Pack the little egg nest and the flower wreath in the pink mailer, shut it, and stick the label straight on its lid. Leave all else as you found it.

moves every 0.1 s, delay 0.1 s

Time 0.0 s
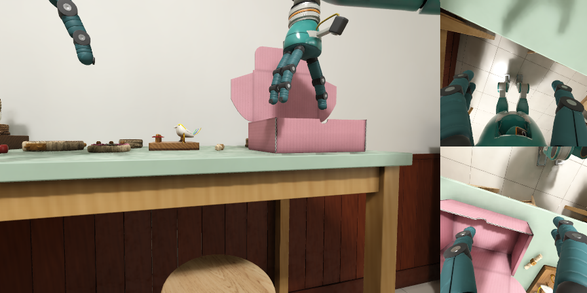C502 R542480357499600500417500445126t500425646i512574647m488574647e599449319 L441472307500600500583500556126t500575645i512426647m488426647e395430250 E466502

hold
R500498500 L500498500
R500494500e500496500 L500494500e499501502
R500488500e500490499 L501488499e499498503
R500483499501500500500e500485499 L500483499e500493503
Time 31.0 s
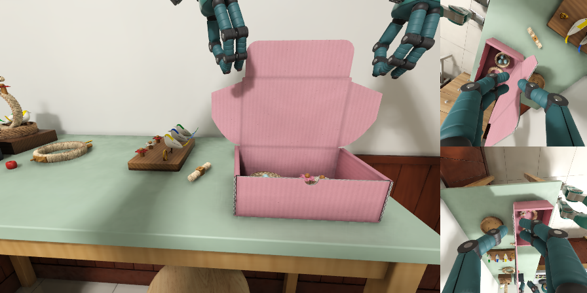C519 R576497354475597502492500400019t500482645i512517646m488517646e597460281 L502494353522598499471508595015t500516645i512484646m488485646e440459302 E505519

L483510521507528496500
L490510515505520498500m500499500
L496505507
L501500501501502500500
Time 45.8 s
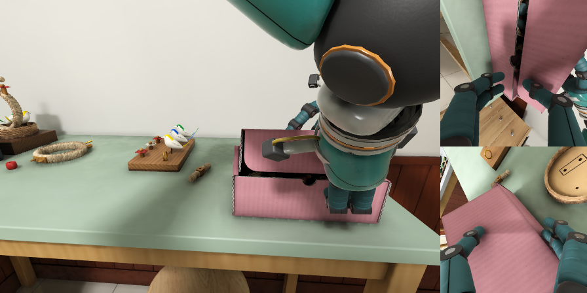C519 R538531351437577496556549567099t500441646i512558647m488556647e595475282 L540534315536566566506427568029t500524646i512477646m488477646e462451297 E505519

R498505497502494491500 L494501490499506499500i500504500
R498506497502493488500m500501500 L486497492499507500500t500498500i500504500m500504500
R497508496502492486500 L477495494499507500500t500497499i500502500m500501500
R497508497501492484500t500504501e484487508 L469491496498505500500t500491497i500505499m500506499e468483502
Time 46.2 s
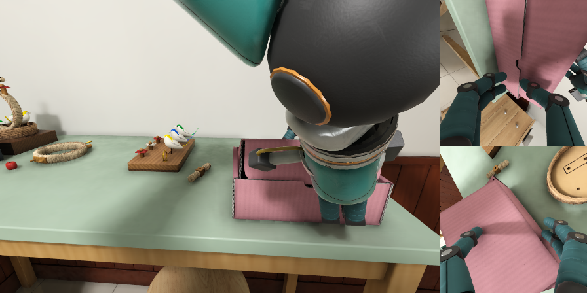C519 R537533350450586493555538574103t500438645i512558647m488557646e591472284 L535535312544566562512428568020t500519646i512482646m488481646e453450299 E505519

R497506498501492483500t500504501m500501500 L464488497496503501500t500498499i500501500m500501500
R499505498500493484500t500504501 L459487498495502502500t500495499i500504499m500504499
R499505498500495486500 L455486498495502501500t500505502i500499501m500499501
R499505499500496488500t500504501 L452487498495502501500
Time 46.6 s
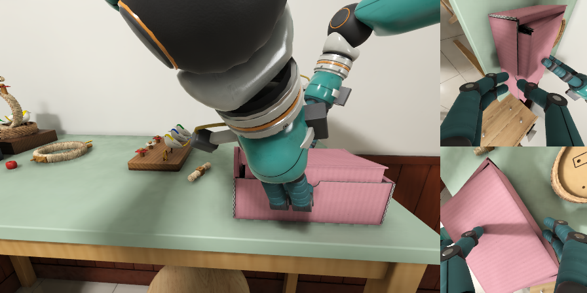C519 R536535349469594489554527579101t500440645i512558647m488558646e584468287 L521530311545569557516431571013t500514644i512484646m488484646e440442298 E505519

R499505500500497490500 L450488499495502501500
R499504500500498492500 L449489501496501500500
R500504500500498494500 L449491503
L449493505499500499500
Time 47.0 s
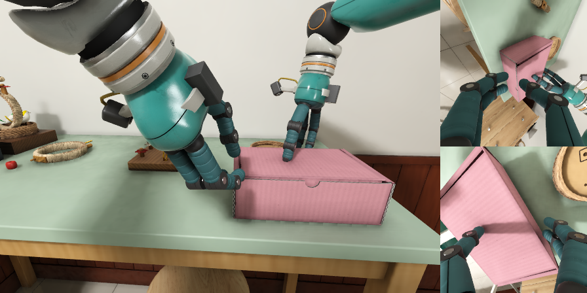C519 R536536349484598487554520582100t500441646i512558647m488558646e578466289 L499525310546573551518436575017t500518646i512483647m488483647e414435291 E505519

L449496507500499498500
L449498508502497497500
L449499509503496497500e447515458
Rt500503500 L449500511504496497500e449522453
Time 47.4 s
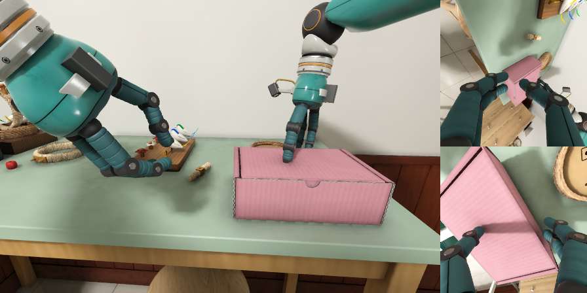C519 R536536349486598487554519582100t500441646i512558647m488558646e577466290 L474522314548570553513435575018t500518646i512483647m488483647e383438271 E505519

L449501512505495497500e456523451
L449502512506494497500e464520451
L449500513507494497500
L449499512507493498500
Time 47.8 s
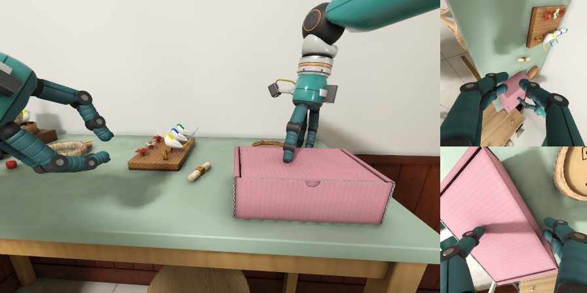C519 R536536348486598487554519582100t500441645i512558647m488558646e577466290 L454522318547564560506430571018t500518646i512483647m488483647e369445255 E505519

L449499510506492498500
L449497509506492499500
L449496508506492501500
Rt500502501 L450493506505492502500
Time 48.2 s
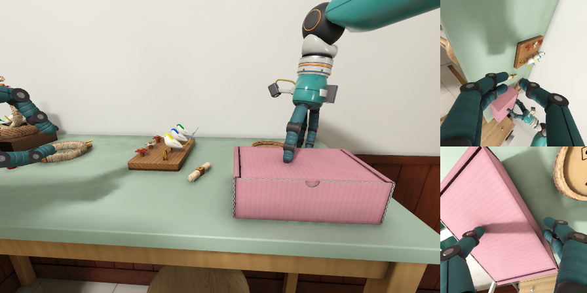C519 R536536348486598487554519582100t500441645i512558647m488558646e577466290 L431521323542557571496423564018t500518646i512483647m488483647e362448236 E505519

L450491504505492503500
L450490503504493505500
L450489502502493506500
R500502500 L450488502502493506500
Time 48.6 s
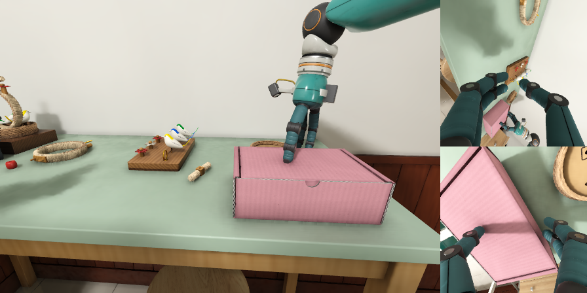C519 R536536349486598487554519582100t500441646i512558647m488558646e577466290 L408518325530553579493418557018t500518646i512483647m488483647e360448222 E505519

L450489502501494506500
L450490502500495507500
L450492503500496507500
L450495504500496506500
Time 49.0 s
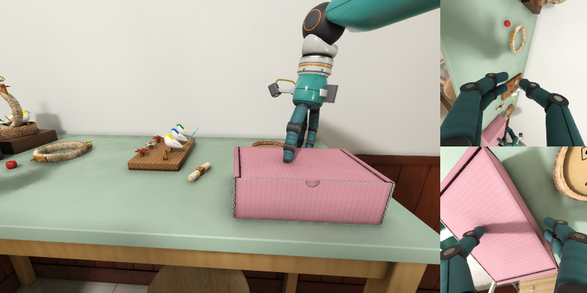C519 R536536348486598487554519582100t500441646i512558647m488558646e577466290 L386513326518554582496417555018t500518646i512483647m488483647e362442215 E505519

L449497505499496506500
L449500507499497505500
L450504509499498504500
L450507511500498504500e497505518
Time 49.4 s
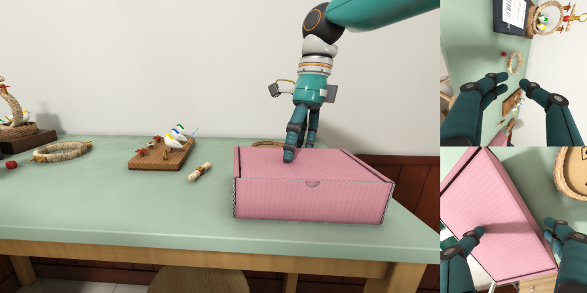C519 R536536348486598487554519582100t500441646i512558647m488558646e577466290 L363512329509556582500417556018t500518646i512483647m488483647e363439217 E505519

Rt500501500 L451509511500498503500e497508521
L455510512499498502500e496512522
L459511512
L463509511500499501500
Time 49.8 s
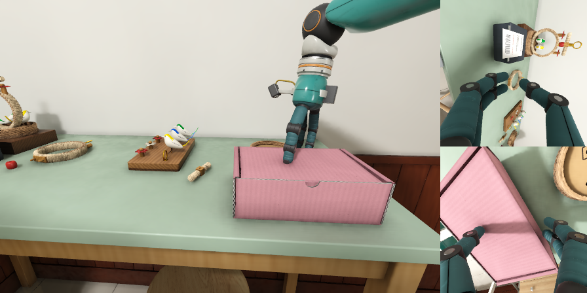C519 R536537348486598487554519582100t500441646i512558647m488558646e577466290 L342516333505557582502418557018t500518646i512483647m488483647e362443226 E505519

L469510509
L482505506
L495502502
L500500500
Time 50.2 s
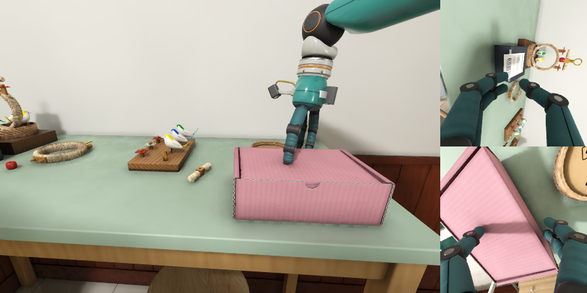C519 R536537348486598487554518582099t500441646i512558647m488558646e577466290 L329520337504557582503418557018t500518646i512483647m488483647e361449234 E505519

hold
R500500500 L500502501
R500495501 L500514507
R500489502t500504500i500497500m500495500 L499527513
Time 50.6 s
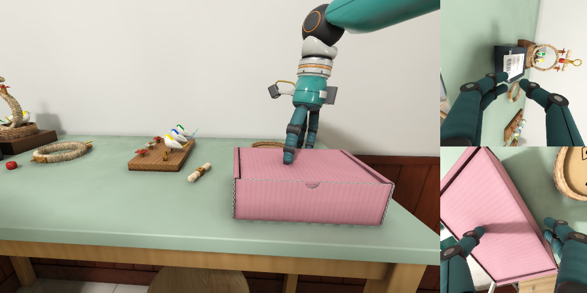C519 R536537348486598487554518582099t500442646i512558647m488558646e577466290 L328520338504557582502418557018t500518646i512483647m488483647e361451236 E505519

R500481504t500511500i500489500m500489500 L499532516
R500476504t500510500 L499530517500500501500
R500476502t500501500i500499500m500499500 L500522519
R500480501t500496500i500499500m500497500 L501513521
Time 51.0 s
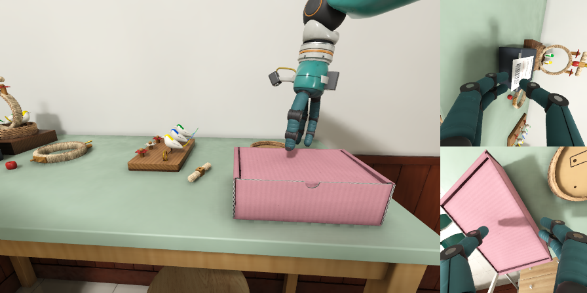C519 R536529350486598487554518582083t500450646i512550647m488549646e576463289 L328532344504557582503418557018t500518646i512483647m488483647e362458244 E505519

R500489501t500498500i500497500 L501505519
R500497500t500502500i500496500 L500501514
Ri500501500m500499500 L500500508
Rt500504500i500499500m500497500
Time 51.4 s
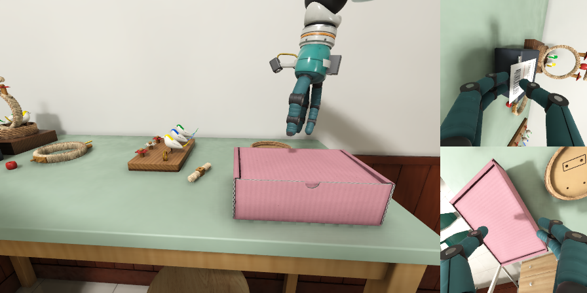C519 R536524350487598487554518582082t500448646i512548647m488547646e576460289 L329536352504557582503418557018t500518646i512483647m488483647e363464251 E505519

Rm500499500
Rm500498500
Rt500502500i500498500m500498500
Rt500501500i500499500m500499500
Rt500502500i500498500m500499500 L500500499
Rt500500499i500500499m500502500
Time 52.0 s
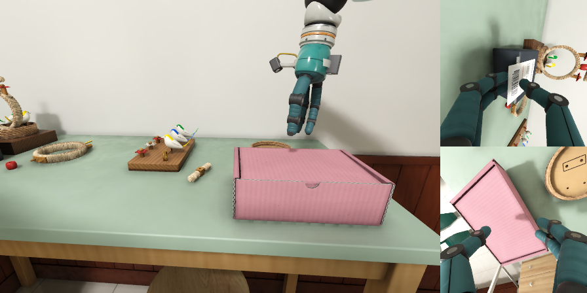C519 R536524350487598487554518582076t500452646i512547647m488545646e576460289 L329536353504557582503418557018t500518646i512483647m488483647e364464252 E505519

Rt500500499
Rt500499500i500501500 L500501500
hold
L500500500
L501500500499501499500t500495500i500505500m500505500
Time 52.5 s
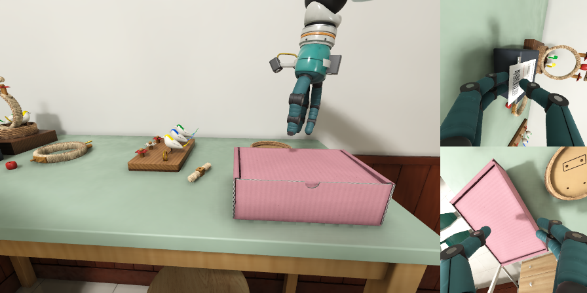C519 R536524350487598487554518582077t500452645i512547647m488546646e576460289 L329536352504557582503418557018t500518646i512483647m488483647e364464251 E505519

L503500501
L504501501500501500500t500494500i500505500m500505500
L502501500500501500500t500495500i500506500m500506500
R500499500500499500500t500509500i500492500m500491500 L500499500t500495500i500505500m500505500
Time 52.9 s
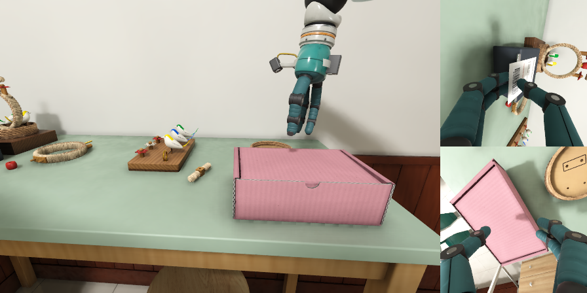C519 R536524350487598487554518582077t500452646i512547647m488546646e576460289 L330536353505558582504418558009t500513646i512488647m488487647e364464252 E505519

R499497501501497500500t500512500i500488500m500488500 L500495501t500495500i500506500m500506500
R499495502502495500500t500511500i500488500m500488500 L500491500t500495500i500505500m500506500
R499494502502495499500t500511500i500488500m500488500 L500486500t500497499i500503499m500503499
R500494502502495499500t500512500i500488500m500488500 L500480501
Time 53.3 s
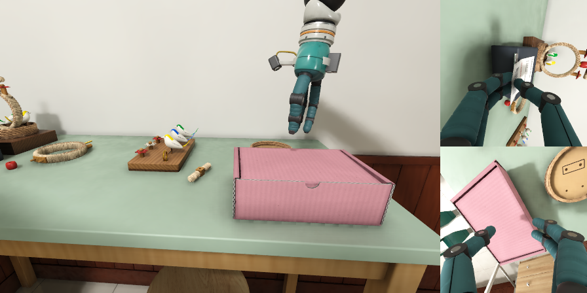C519 R536523350487598488550517585058t500462646i512538647m488537646e576460289 L330534353506558581504418558000t500508646i512493647m488492647e364463251 E505519

R499495501502494499500t500512500i500488500m500488500e499493500 L500473503t500495498i500504498m500504498
R499495501502494499500t500512500i500488500m500488500e499493500 L500469504m500503499
R500495502502495499500t500512500i500488500m500488500e499495500 L500466504
R500494502502495499500t500503499i500498499m500498499 L507470499501500499500
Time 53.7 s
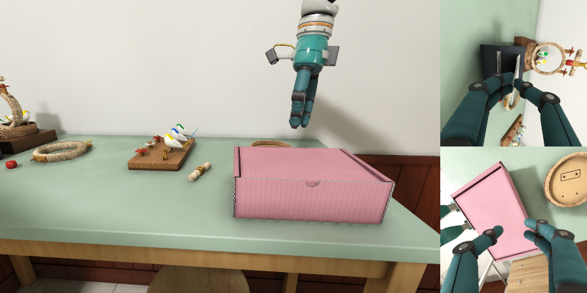C519 R535520351490599490543514589031t500476646i512524647m488523647e575457290 L330522354505558581504418558000t500507646i512493647m488493647e363457249 E505519

R500496501502494499500t500504499i500497499m500498499 L520482488503501498500
R499495501502494499500t500501500i500499500m500499500 L530490479505502497500
R499494502502495499500t500504500i500497500m500497500 L535491476506502497500
R499495502502495499500i500497500 L540491476506502497500
